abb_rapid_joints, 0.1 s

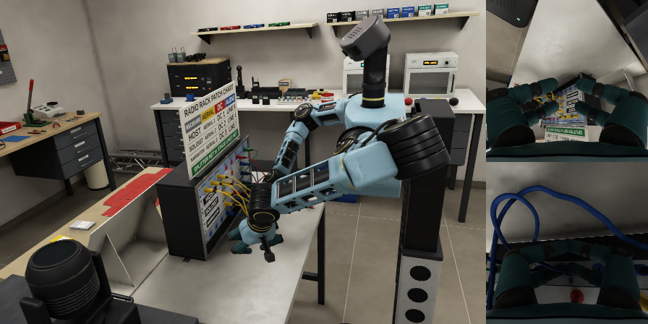R joints 78 28 -121 99 21 -68 26, 537 -131 848, 69 -14 -71, 19 98 0, 0, tips 19 -4 109, 19 5 110, -19 8 109, -19 -8 108. L joints 44 131 -66 134 -43 42 22, 316 364 1045, 34 -43 -84, 79 61 0, 21, tips 19 18 109, 19 -19 109, -19 -19 109, -19 19 109. Torso joints 762. Base. Camera 15 1094 1607, 36 -85 -38, -93 -36 -8
T_ROB_R: MoveAbsJ [77.6,27.7,-121.2,99.3,20.6,-68.2,26.1], vmax, fine, tool0;
T_ROB_R: g_MoveTo 0.0;
T_ROB_R: Set_thumb [18.6,-3.9,108.6];
T_ROB_R: Set_index [18.6,5.3,109.7];
T_ROB_R: Set_middle [-18.6,8.5,109.3];
T_ROB_R: Set_ring [-18.6,-8.2,108.5];
T_ROB_L: MoveAbsJ [44.4,130.6,-66.4,134.3,-43.0,42.1,22.0], vmax, fine, tool0;
T_ROB_L: g_MoveTo 20.8;
T_ROB_L: Set_thumb [18.6,18.4,109.1];
T_ROB_L: Set_index [18.6,-18.6,108.9];
T_ROB_L: Set_middle [-18.6,-18.8,108.9];
T_ROB_L: Set_ring [-18.6,18.7,108.7];
Set_torso [761.7];
Set_base [0.0,0.0,0.0];

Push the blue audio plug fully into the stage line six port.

T_ROB_R: MoveAbsJ [77.6,27.7,-121.2,99.7,20.3,-68.9,26.6], vmax, fine, tool0;
T_ROB_R: Set_thumb [18.6,-2.9,104.6];
T_ROB_R: Set_index [18.6,-0.2,101.2];
T_ROB_R: Set_middle [-18.6,1.5,101.4];
T_ROB_R: Set_ring [-18.6,-2.7,101.5];
T_ROB_L: MoveAbsJ [44.5,130.8,-66.5,134.4,-43.0,42.0,21.9], vmax, fine, tool0;
T_ROB_L: g_MoveTo 20.5;
T_ROB_L: Set_thumb [18.6,18.2,109.0];
T_ROB_L: Set_index [18.6,-18.6,108.8];
T_ROB_L: Set_middle [-18.6,-18.1,108.7];
T_ROB_L: Set_ring [-18.6,18.7,108.6];
